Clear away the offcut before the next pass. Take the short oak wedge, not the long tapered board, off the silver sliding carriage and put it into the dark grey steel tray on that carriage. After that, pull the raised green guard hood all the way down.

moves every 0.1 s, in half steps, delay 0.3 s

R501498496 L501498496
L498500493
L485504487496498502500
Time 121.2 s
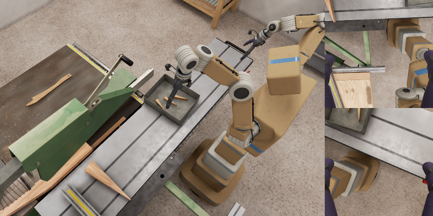C561 R649781519457590505533511594126t500426646i500574647e735714514 L532717388500600500565500576126t500575646i500426647e590688381

L462512473490494508500
R500496497 L436522458484492512500e469510499
L412530442478490515500e459514495
L389538429475488521500e447520495
L367546417472486528500e436528496
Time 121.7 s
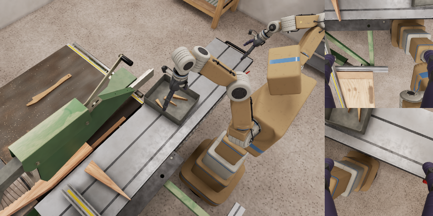C561 R649781519457590504533511594126t500426646i500574647e735714515 L524719383496600493562508578126t500575646i500426647e585689381

L347552409469488537500e430536493
L337556408471490541500e427544491
L325562407472494548500e422552488
L323566414478500553500e423558484
L327574423485506554500e427566479
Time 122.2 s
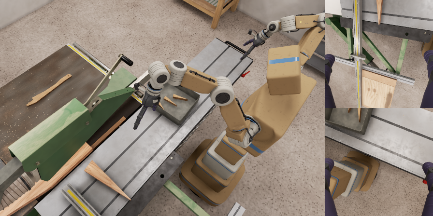C561 R649781519457590504533511594126t500426646i500574647e735714514 L492730364477592469549538579126t500575646i500426647e572695379

L336582437494512554500e429574473
L353592453504518552500e433578469
L375598465515522549500e442580463
L400604476523526543500e450582460
L431604486531528534500e458580457
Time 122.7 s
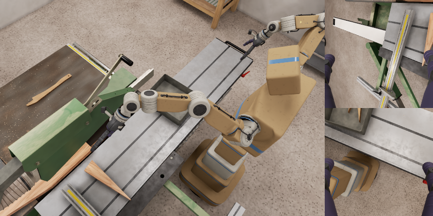C561 R649781518457590504533511594126t500426646i500574647e735715514 L447750345441569459527565571126t500575646i500426647e552712373

L459606492539530525500e467580451
L487596496542528517500e474572452
L507590495546524509500e485568451
L522578496545520504500e488562451
L531566496542516498500e495554452
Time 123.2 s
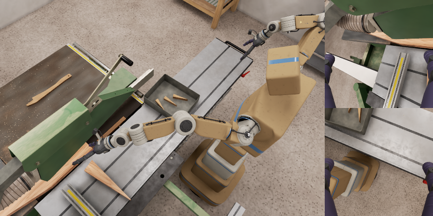C561 R648780518457590505533511594126t500426646i500574647e735714514 L425780341416553495526550582126t500575646i500426647e538736360

L537550496538512497500e495540461
L535536494534508496500e500532467
L529524494525506496500e500526473
L522516496517504496500e499520480
L514504499
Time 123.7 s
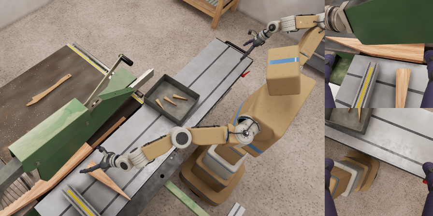C561 R648780518457590505533511594126t500426646i500574647e735714514 L431796340417551522536521591126t500575646i500426647e536746352

L507498501501502499500
hold
hold
L506496500
hold
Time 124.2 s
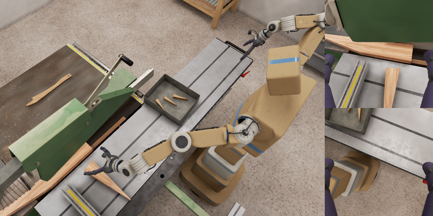C561 R648781518457590504533511594126t500426646i500574647e735714515 L434799340419550529539511591126t500575646i500426647e537750347

R504500501 L504496501
R504504501e496504499 L504502501e499512504
R503512500e497510497 L506510500e499522507
R504522498e498518496 L504518501e499532510
R506528500e498524496 L503524500e498538509
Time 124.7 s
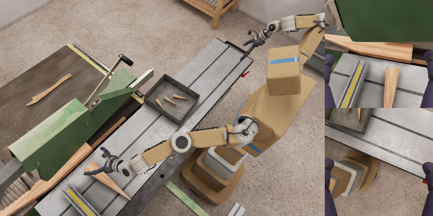C561 R648781518457590505533511594126t500426646i500574647e735715514 L434800340419550529539511591126t500575646i500426647e536751348

R504534501e497530497 L503532500e498544509
R503540500e496536499 L506540500e498550509
R503548500e496542502 L504546501e498554509
R504550501e496542502 L504548501e499556507
R504546501e497540500 L504544501e499552507
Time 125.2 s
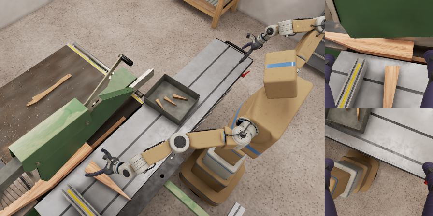C561 R648790518457590505533511594126t500426646i500574647e735722514 L434809340419550529539511591126t500575646i500426647e536761350

R504542498e497540500 L504540498e500550506
R504540498e497538500 L504538498e499546504
R504536498e497536500 L504534501e499542504
R504538501e497536500 L504534501e500544506
R504538501e497538500 L504536501e499544504
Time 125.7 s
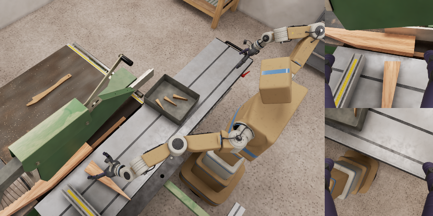C561 R648803518457590505533511594126t500426646i500574647e735733514 L434822340419550529539511591126t500575646i500426647e536775351

R504538501e496538499 L504536501e499546504
R503538500e497538500 L503536500e499546504
R504538498e497538500 L503536500e499546504
R504540498e497538500 L503536500e499546504
R503538500e497538500 L504534498e499544504
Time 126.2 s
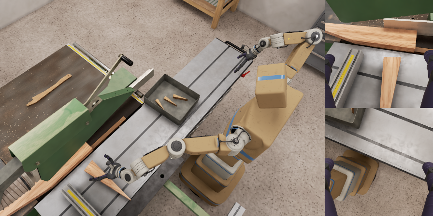C561 R649812518457590505533511594126t500426646i500574647e735742513 L434831340419550529539511591126t500575646i500426647e536784353

R504540501e496538502 L506538500e499546504
R504538501e497538500 L504536501e499544504
R503538500e497538500 L504536501e499544504
R504538498e497540500 L504536501e499546504
R504540498e497540500 L503540500e499548504
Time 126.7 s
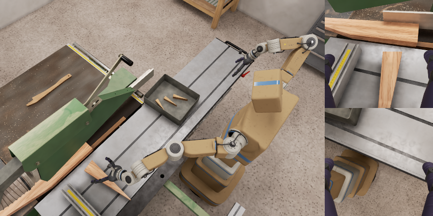C561 R649824518457590505533511594126t500426646i500574647e735753513 L434843340419550529539511591126t500575646i500426647e535796354

R503538500e497538500 L503538500e499546504
R504540501e496538502 L503536500e499546504
R504538501e496538502 L504534501e499544504
R503536500e496538502 L504534501e499542504
R503538500e496538502 L503534500e499544504
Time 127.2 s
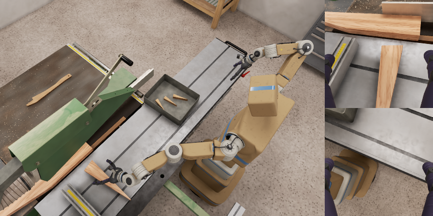C561 R648834518457590505533511594126t500426646i500574647e735763513 L434854340419550529539511591126t500575646i500426647e535808355

R503538500e497538500 L503534500e499546504
R503538500e497540500 L503536500e497546506
R504540498e497542500 L504540498e499550507
R504540498e497540500 L504540498e499550507
R503540500e496540502 L504538501e499548507
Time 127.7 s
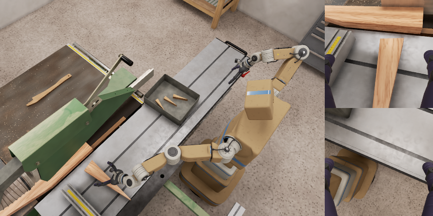C561 R648845518457590505533511594126t500426646i500574647e735774513 L434864340419550529539511591126t500575646i500426647e535820356

R503538500e496540502 L503534503e499548507
R503532500e499538499 L501530501e498546509
R504526501e498534496 L503524500e499542507
R504518501e498524496 L504516498e499534507
R503508500e497512500 L504506498e500522506
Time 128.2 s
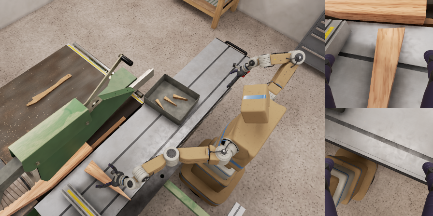C561 R649857518457590504533511594126t500426646i500574647e735787513 L434876340419550529539511591126t500575646i500426647e534835358

R503502500e496502502
hold
hold
L489514509498500496500t500497500i500504500
L475534518495500490500t500488500i500512500
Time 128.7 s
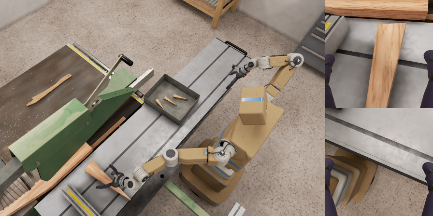C561 R649859518457590505533511594126t500426646i500574647e735791512 L434878340419550529539511591126t500575646i500426647e534840359

L477550517495500490500t500488500i500512500
L485554511497500492500t500490500i500511500
L493550505t500493500i500511500
L501544501t500494500i500511500
L504534501t500495500i500511500
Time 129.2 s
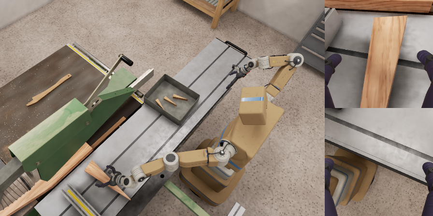C561 R649860518457590504533511594126t500426646i500574647e735791512 L429889343422557528540510591107t500562646i500439647e535842350

L503524503t500494500i500511500
L504512501t500493500i500511500
Lt500492500i500511500
Lt500492500i500512500
Lt500492500i500512500
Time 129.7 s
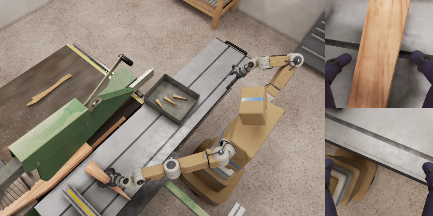C561 R649859518457590505533511594126t500426646i500574647e735791512 L428897343423557528540510591084t500554646i500453647e537846344

L504496501t500492500i500512500
Lt500492500i500507500
Lt500489500i500499500
Lt500488499
Lt500489497i500521494
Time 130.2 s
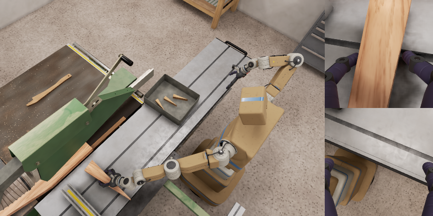C561 R649859518457590505533511594126t500426646i500574647e735791512 L428898343423557528540510591057t500541646i500468647e537847343

Lt500479494i500542483
Lt500470489i500556471
Lt500467489i500551473
Lt500465488i500550473
hold
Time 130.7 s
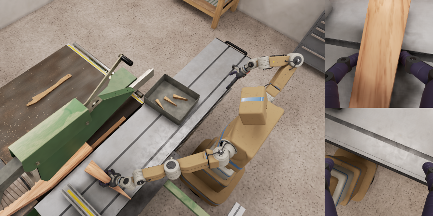C561 R649859518457590505533511594126t500426646i500574647e735791512 L428898343423557528540510591049t500536646i500471646e537847343

Le498508517
Le497520530
Le500526530
Le502526518
Le505526507
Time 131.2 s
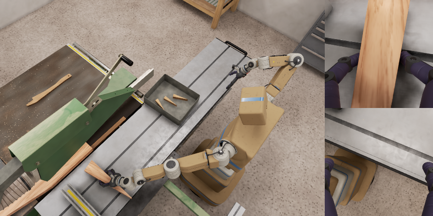C561 R649860518457590505533511594126t500426646i500574647e735791512 L428898343423557528540510591049t500536646i500471646e537848346

L504492498e507524501
L507474501e503522514
L510452504
L516430512499502501500
L524416522499504501500
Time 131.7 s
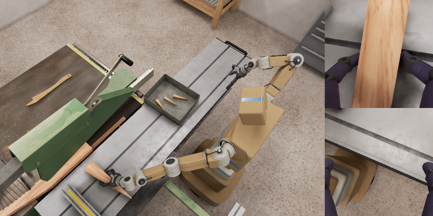C561 R649860518457590505533511594126t500426646i500574647e735791512 L429897343423557528540510591049t500536646i500471646e538855350

L534410537499506501500
L543416550500506500500
L551426566500506500500
L554440574500508500500
L556454581499508501500
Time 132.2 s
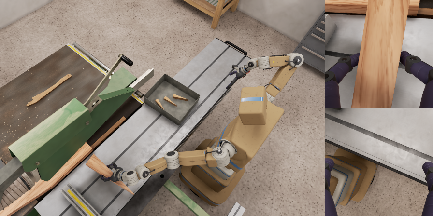C561 R649860518457590505533511594126t500426646i500574647e736791512 L434879349424557530543511589049t500536646i500471646e538858361

L559464584499508501500
L559474587500510500500
L561478591500510500500
L559482592500510500500
L559484592500510500500
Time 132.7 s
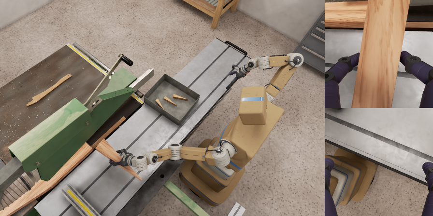C561 R649860518457590505533511594126t500426646i500574647e735791512 L450866373426558535550512586049t500536646i500471646e545867379

L556486589499510501500
L557488592499510501500
L555490591500510500500
L555490591500510500500
L555490594497510500500
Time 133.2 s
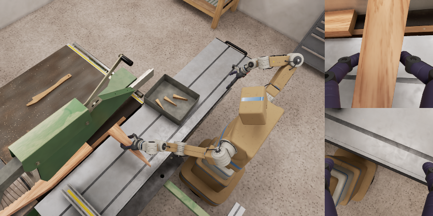C561 R649860518457590505533511594126t500426646i500574647e735791512 L466863398429558540557514581049t500536646i500471646e554876387

L554490590497510500500
L552492591500510500500
L552492594500510500500
L552492591499510501500
L551492590499510501500
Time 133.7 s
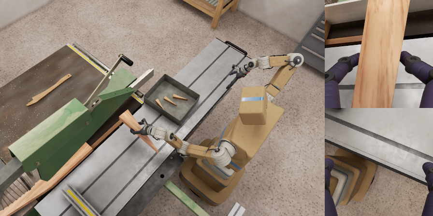C561 R649860518457590504533511594126t500426646i500574647e735791512 L479862420432559544562516576049t500536646i500471646e559880388

L551494593499512501500
L552494594499512501500
L552494591499510501500
L552494591499510501500
L555494591499512501500
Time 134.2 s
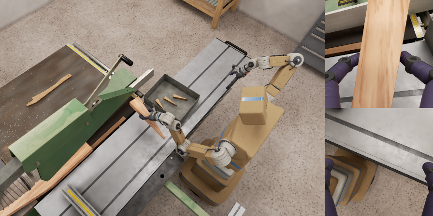C561 R649860519457590504533511594126t500426646i500574647e736791512 L494861449436559549570518570048t500536646i500471646e560880391

L555494588499512501500
L558494588499512501500
L560496585499514501500
L566498582499514501500
L570498580497514503500
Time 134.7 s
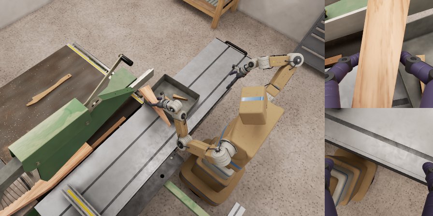C561 R649860519457590504533511594126t500426646i500574647e736791512 L508861474440560553575521562049t500536646i500471646e562875399

L571500570496514502500
L571502562497516503500
L567502551497516503500
L560502536497512503500
L551502522497510503500
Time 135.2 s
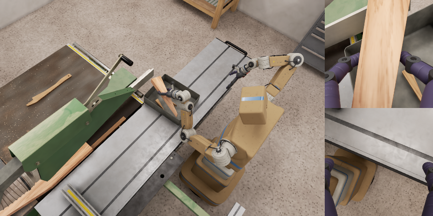C561 R649860519457590504533511594126t500426646i500574647e736791512 L527863495445560558582525551049t500536646i500471646e568870410

L537502510499508501500
L521500503
hold
hold
hold
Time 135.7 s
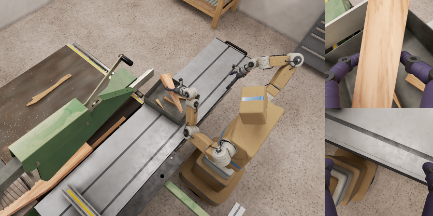C561 R649860519457590504533511594126t500426646i500574647e735791512 L538864502449561561585528544048t500536646i500471646e572870412

hold
L501494496
L501492493
hold
hold
